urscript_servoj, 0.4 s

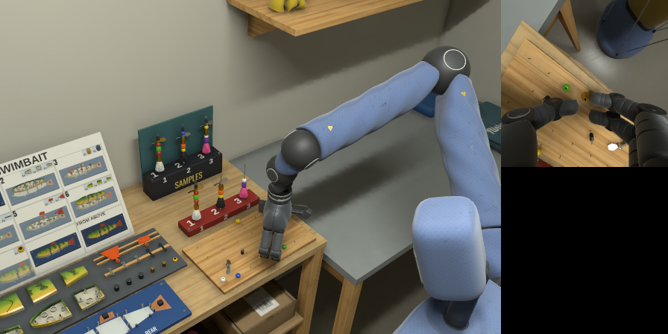R joints 130 24 -108 124 -68 30 60, 570 -13 917, 0 0 -100, -64 76 0, 16, tips 0 -21 159, 15 19 160, -15 18 160. Torso joints 442. Base. Camera -211 671 1937, 65 -49 -59, -57 -82 5
servoj([2.2768, 0.4140, -1.8818, 2.1630, -1.1950, 0.5248, 1.0467])
rq_move(228)
set_thumb([0.000, -0.021, 0.159])
set_index([0.015, 0.019, 0.160])
set_middle([-0.015, 0.018, 0.160])
set_torso([0.442])
set_base([0.000, 0.000, 0.0000])

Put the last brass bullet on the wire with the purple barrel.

servoj([2.2501, 0.4115, -1.8883, 2.1722, -1.1881, 0.4923, 1.0646])
set_index([0.015, 0.019, 0.161])
set_middle([-0.015, 0.017, 0.159])
set_base([0.000, 0.000, 0.0001])
